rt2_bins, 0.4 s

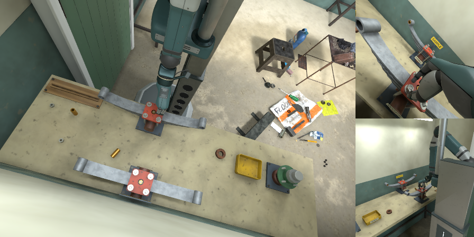R 6 397 143, 0 -1 -100, -10 99 -1, 14, tips 9 25 124, 15 64 125, 6 44 74. Base. Camera -1 741 866, -9 -41 -91, -95 -24 21

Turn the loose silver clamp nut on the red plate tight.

0 140 110 128 128 127 121 231 128 128 128 128 128 128 128 128 128 128 128 128
